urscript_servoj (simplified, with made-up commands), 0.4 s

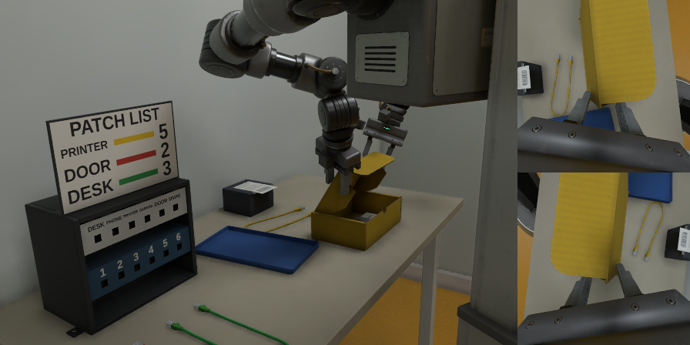R joints 84 35 -119 95 -38 5 7, 515 -184 157, 1 41 -91, 63 71 32, 46. L joints 76 5 -112 113 -65 -45 109, 416 1 158, 34 -22 -91, -94 -15 -32, 46. Torso joints 906. Base. Camera -513 625 501, 88 -39 -27, -42 -91 -4
right: servoj([1.4688, 0.6176, -2.0685, 1.6514, -0.6620, 0.0930, 0.1288])
right: rq_move(149)
left: servoj([1.3324, 0.0895, -1.9537, 1.9695, -1.1295, -0.7768, 1.8941])
left: rq_move(150)
set_torso([0.906])
set_base([0.000, 0.000, 0.0000])

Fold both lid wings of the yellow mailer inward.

right: servoj([1.3805, 0.6719, -2.0880, 1.6745, -0.5629, 0.0201, 0.0445])
right: rq_move(151)
left: servoj([1.2557, 0.0016, -2.0334, 1.9117, -1.1344, -0.8828, 1.9428])
set_base([0.000, 0.000, 0.0001])
